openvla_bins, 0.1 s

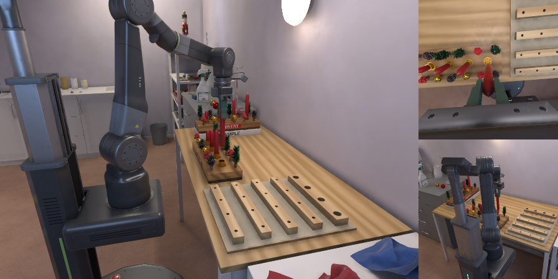R 56 -102 1063, 2 94 34, 23 33 -92, 22. Base. Camera 550, -1 -94 -35

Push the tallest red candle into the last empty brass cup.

128 138 132 128 128 128 45 128 128 128
